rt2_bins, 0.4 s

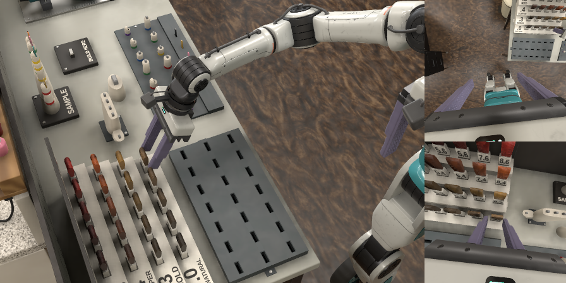R 544 -518 857, 41 -8 -91, -18 -98 0, 43. L 372 12 1297, 0 0 -100, 0 -100 0, 128. Camera 869 206 1991, -33 -48 -81, -83 56 1

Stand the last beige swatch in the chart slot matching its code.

0 105 148 177 128 128 128 170 128 128 128 128 128 128 0
